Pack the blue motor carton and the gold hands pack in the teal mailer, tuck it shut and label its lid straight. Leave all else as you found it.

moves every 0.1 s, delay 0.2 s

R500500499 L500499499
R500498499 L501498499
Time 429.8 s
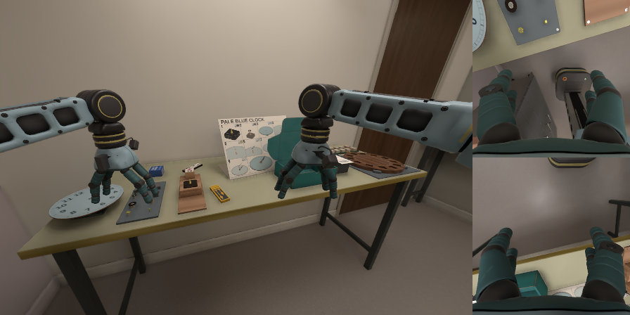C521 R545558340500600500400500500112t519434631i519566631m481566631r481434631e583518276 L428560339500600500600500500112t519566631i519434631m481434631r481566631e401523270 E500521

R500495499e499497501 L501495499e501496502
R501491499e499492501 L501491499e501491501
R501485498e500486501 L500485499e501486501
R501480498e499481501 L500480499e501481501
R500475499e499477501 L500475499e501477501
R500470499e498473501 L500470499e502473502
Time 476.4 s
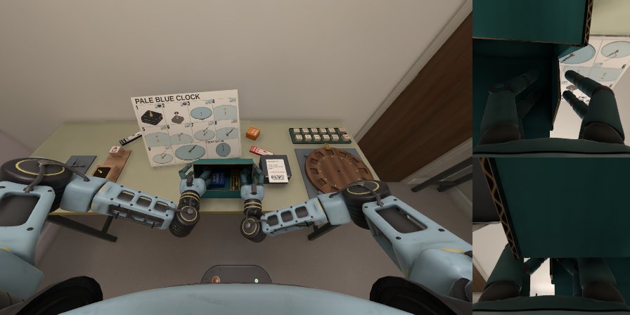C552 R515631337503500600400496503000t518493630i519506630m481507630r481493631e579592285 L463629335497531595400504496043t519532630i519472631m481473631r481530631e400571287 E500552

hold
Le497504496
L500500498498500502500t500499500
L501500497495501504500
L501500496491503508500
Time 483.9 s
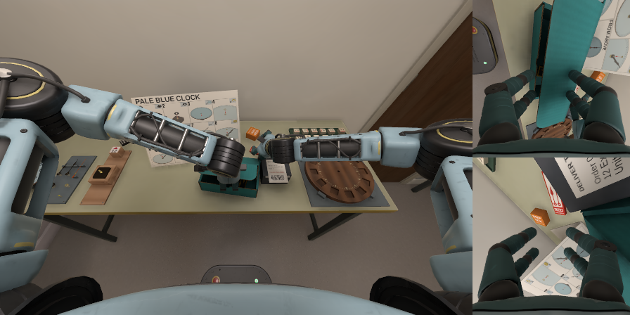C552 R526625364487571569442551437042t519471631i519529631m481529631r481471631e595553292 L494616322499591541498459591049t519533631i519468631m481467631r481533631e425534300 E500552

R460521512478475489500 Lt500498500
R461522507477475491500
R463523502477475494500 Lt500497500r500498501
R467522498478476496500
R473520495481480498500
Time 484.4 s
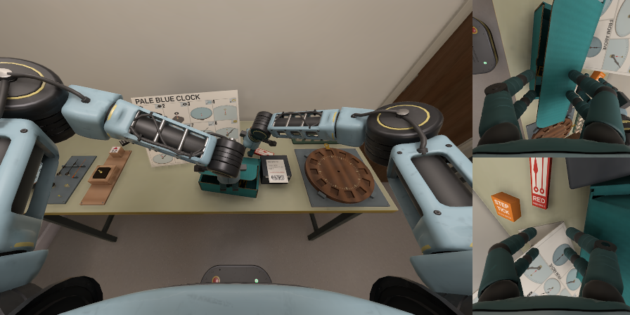C552 R511635371483590539475535410042t519471631i519529631m481529631r481471631e574552301 L494616322499591541498459591049t519533631i519468631m481467631r481533631e425534300 E500552

R480515493485484500500 Lt499498500
R488511493489489500500 Lr500499500
R493508494m500502500
Ri500506502m500506501
Ri500508502m500508501 Lt500500501
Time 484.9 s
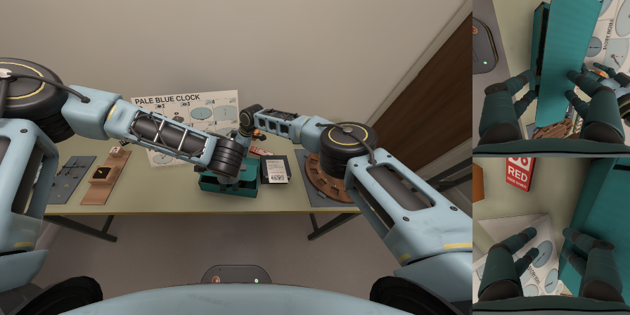C552 R502640370479597513498513401036t519471631i519524630m481524630r481471631e555563302 L494616322499591541498459591047t518531631i519468631m481467631r481531632e425534300 E500552

Ri500510502m500510502 Lr500500499
Ri500511502m500512502
Ri500513503m500513502 Lt500501500
Ri500514503m500515502 L499498499498502500500r500501500
Ri500515503m500516502 L500494498496505500500t501501499
Ri500515502m500517502 L501488497493509500500
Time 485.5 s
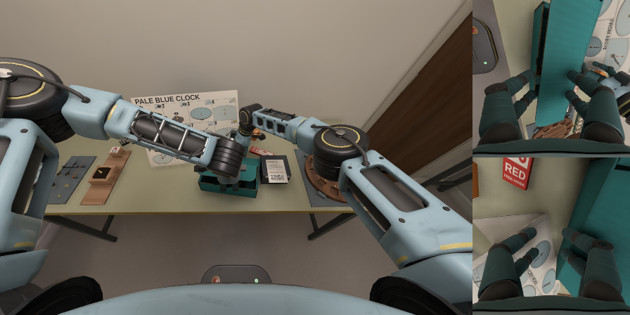C552 R502641369479597511500511401036t519471631i519523630m481523630r481471631e552564301 L494616322499591541499459591047t518531632i519468631m481467631r481531631e425534300 E500552

Ri500515502m500517502 L502481496491513500500
Ri500516501m500518501 L503475498491514500500
Rm500518501 L504472501493511500500
Ri500516501m500519501 L504473505e498490496
Ri500516501m500519501 L504476506499503500500
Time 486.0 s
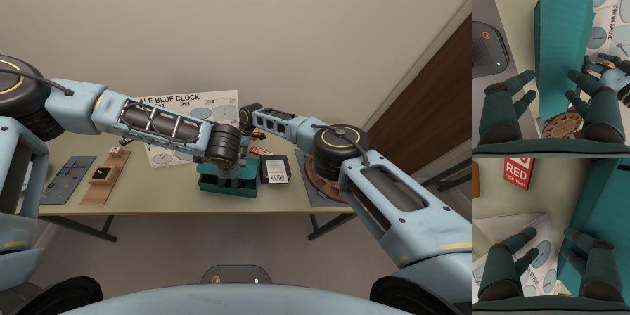C552 R502640369479597510500511401039t519471631i519526631m481525630r481471631e552564301 L495610321503595532511468594048t519532631i519468631m481467631r481532631e422532298 E500552

Ri500516501m500520501 L503482505t499500500
Ri500517501m500520501 L502487503
Rm500521501
hold
R497505493i500517501m500522501
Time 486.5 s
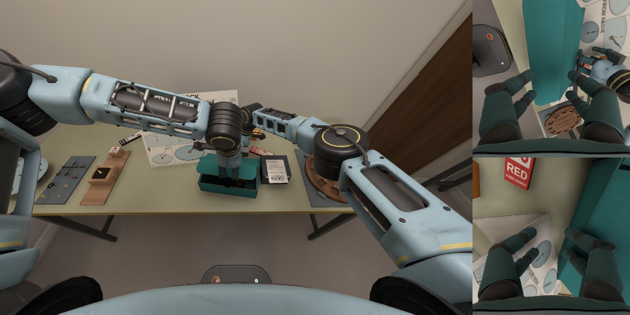C552 R502640369479597511500511401040t519471631i519528631m481526630r481471631e552564300 L497603323505595530515470594048t518532631i519468631m481467631r481532631e421529296 E500552

hold
Ri500517501m500523501
Ri500517501
Rm500523501
Rm500524500
L498499498
Ri500516500m500524500
L497499497
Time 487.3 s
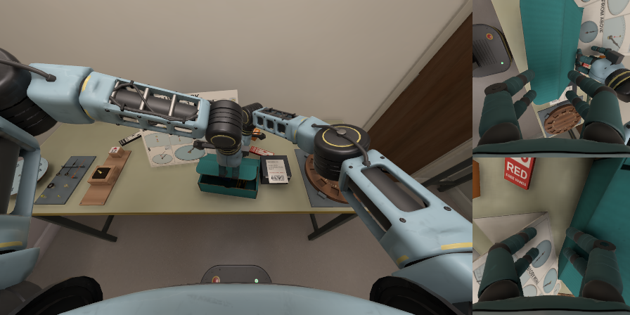C552 R502640369479597511500511401042t519471631i519530632m481528631r481471631e552564300 L497602323505595530515470594048t518532631i519468631m481467631r481532631e421528296 E500552

hold
Ri500514500m500523500
Ri500513500 L499499498
hold
Ri500512500
L499500499
R498504494i500511500 L500504501501500499500
R498503495 L500508505502500499500
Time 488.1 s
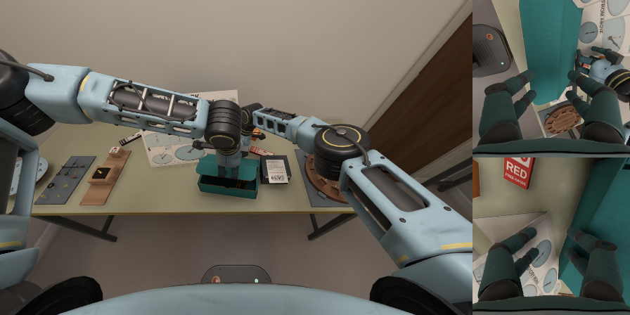C552 R502640369479597511500511401044t519471631i519531631m481529631r481471631e552564300 L497602323505595530515470594048t518532631i519468631m481467631r481532631e421528296 E500552

L501513507
Ri500509500 L501515507503500500500
R499503496i500506500 L501518504503500500500
Ri500504500m500519501 L500520499504500499500
Ri500503500m500518501 L499520496505500499500
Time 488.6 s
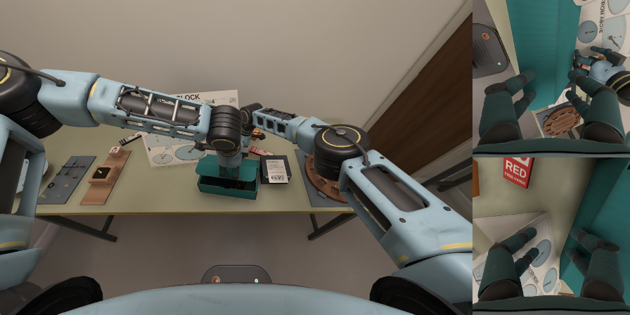C552 R502640369478597511500511401048t519471631i519535631m481532631r481471631e552564301 L497606326505595532515468593048t518532631i519468631m481467631r481532631e422530297 E500552

Ri500501500m500517501 L498520494506500499500m500501500
Ri500499500 L498520493506500499500
Ri500499500m500516501 L498518492505500499500e504505502
Ri500498500m500516501 L499513494i500498500
Ri500497500m500515501 L499507496i500497500m500499500
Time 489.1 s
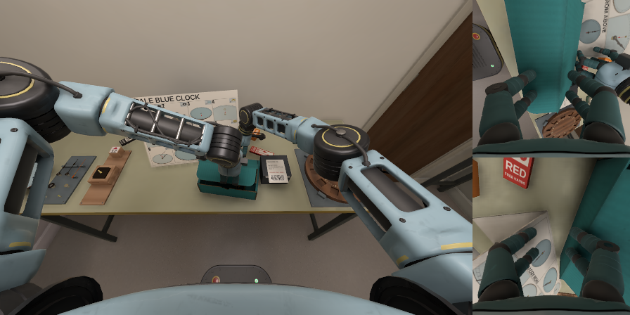C552 R501640370478597511499511401047t519471631i519535631m481532632r481471631e552564301 L497614325506592538514461591046t518532631i519470631m481469631r481532631e423533299 E500552

Ri500497500
Ri500496500m500515500
Li500497500
Rm500514500 Li500497500m500498501
Li500497500
Rm500514500 L498503498501500500500m500497501
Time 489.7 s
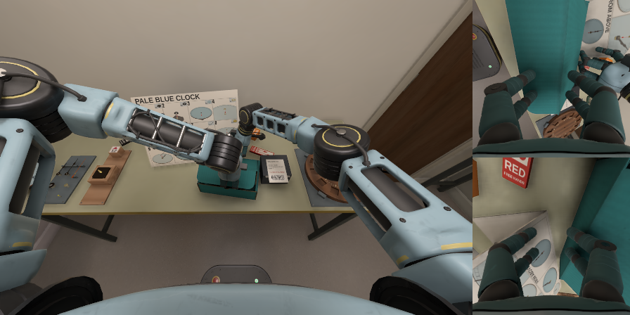C552 R501640370478597511499511401043t519471631i519530631m481531632r481471631e552564301 L497616324506592540514460590048t518532631i519468631m481469631r481532631e424533299 E500552

Rm500513500 L498507497502500500500i500500501
L498514500i500501500
L499518504500500500500
Rm500513501 L500520509496500501500m500496500
Rm500513501 L501519513493500501500
L501516516490500502500
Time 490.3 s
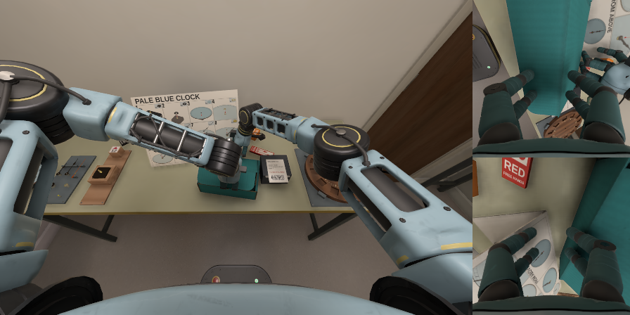C552 R501640370478597511499511401042t519471631i519530631m481530631r481471631e552564301 L497619324507591541514459590049t518532631i519467631m481468631r481532631e424535300 E500552

Rm500512501 L502513517488500502500
L502510517486500502500i500502500m500501500
L502508516485500502500
L501507514488500501500m500502500
Rm500512501 L501507511t500497500i500505500m500504500r500496500
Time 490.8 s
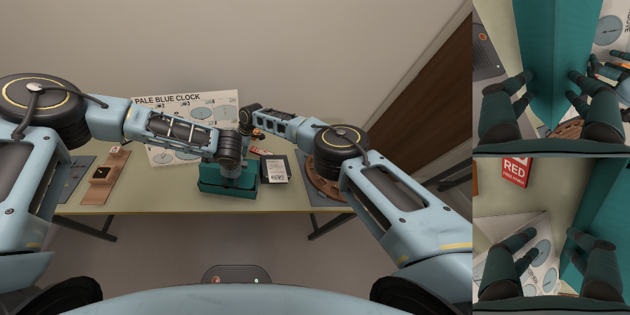C552 R501640370478597511499511401042t519471631i519530631m481530631r481471631e552564301 L497625330504596528515472595050t518532631i519466631m481465631r481532631e427540302 E500552

Rm500511501 L500508506498500500500t500494499i500511499m500510499r500490499
L499510502504500499500r500491499
L498513497508500499500m500510499
L498515494512500498500i500508499m500508499e500499500
L498516491514500498500t500500501i500506499m500505499r500497500
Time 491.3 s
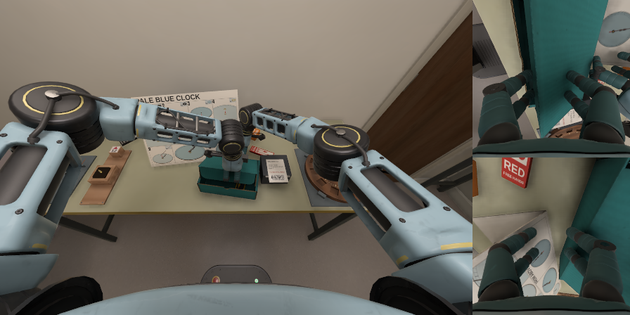C552 R501640370478597511499511401042t519471631i519530631m481530631r481471631e552564301 L498627333503598519515480597046t518529630i519467631m481467631r481529630e429543302 E500552

L498515490515500498500t500501501i500503499m500503499r500499500
Rm500511501 L498512492511501498500t500502501i500502500m500501500r500501501
Li500501500m500500499
Rm500510501 Lt500501500i500501500m500499500r500500501
Li500501500
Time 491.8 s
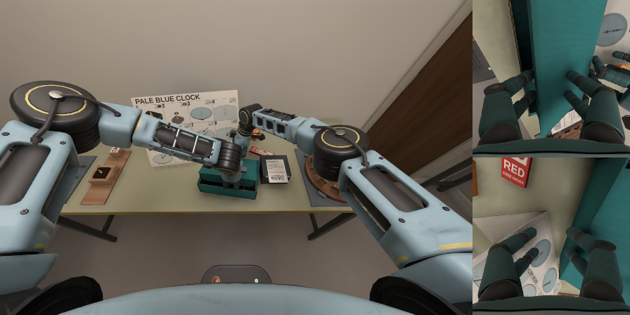C552 R501640370478597511499511401042t519471631i519530631m481530631r481471631e552564301 L498632331506593537515463592046t518530631i519468631m481468631r481530630e429543302 E500552

Li500501500r500499500
Lt500499500i500503499m500502500r500497499
Lt500497500i500505499m500504500r500495499
Rt500502500i500498500m500508502r500501500 Li500507499m500505500r500494499
R504499498503500499500t500505500i500494500m500498501r500505500 L499502499498500501500t500497500m500506500
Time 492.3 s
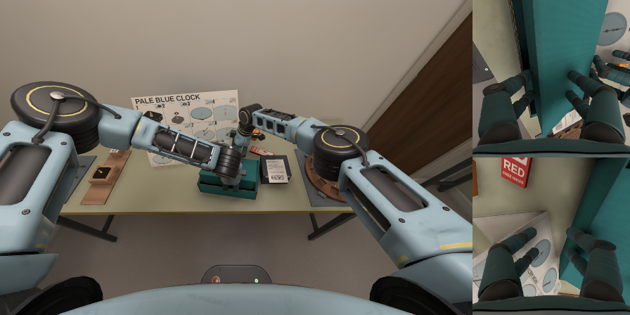C552 R501641370478597511499511401042t519471631i519530631m481530631r481471631e552564301 L498633330507592539515461591049t518531631i519466631m481466631r481532631e429543302 E500552

R511495499505501499500t500505500m500496500 L498503496494500501500
R523488499510502499500t500505500i500494500m500494500r500505500 L498505494488500502500t500498500i500504500m500503500r500496500
R535480499514502499500t500505500i500494500m500494500r500505500e555469502 L498507492482500503500t500499500i500502500m500501500r500497500
R545473493519502499500m500494500r500504500e567460497 L498508492477500504500i500501500m500500499r500497500
R552469486522502499500t500504499i500494498m500494498r500505499 L498509494472500505500r500497500
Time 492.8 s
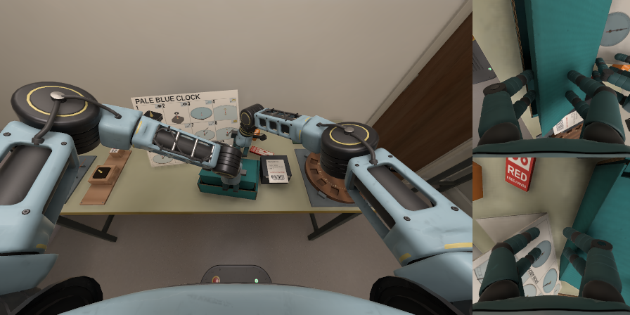C552 R504640369479597515499515401032t519476631i519524631m481526632r481476631e558562302 L497633329506594535515465592048t518532631i519468631m481467631r481532631e429543302 E500552

R553468474525502498500t500508498i500488496m500488496r500512497 L499509496470500505500t501494499i500507499m500506499r500491499
R549470462527502498500t499500500i500500499m500499500r500501500 L499509497471500504500t501492499i500510499m500509499r500488498
R540475449529502497500t500498501i500503501r500498501 L500508498475500503500t500493499i500510499m500509499r500486498
R530481439530502497500t500496501 L500508497480500502500i500507499m500506499r500488499
R519486433531503497500 L500502498486500501500t500500501i500502500m500502500r500494500
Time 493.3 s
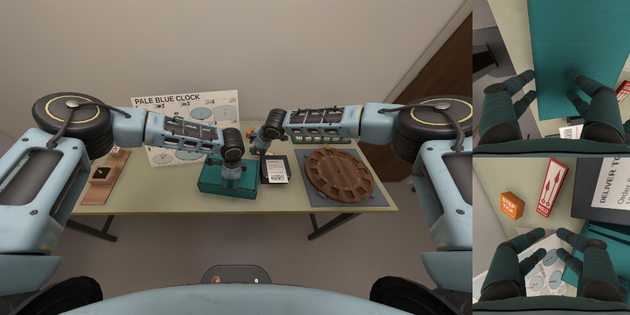C552 R523628365484588544497544410014t519484630i519514629m481515629r481485630e585545297 L497636328500600503516497599044t519530630i519470631m481469630r481534631e431548303 E500552

R510490430532503498500e536534477 L499491498t500507501i500492501m500493501r500507501
R505495433532503498500e523548482 L495483502t500508501e499493501
R502497452525503499500 L494484504m500494501r500507501
R500498472 Lt500502500
hold
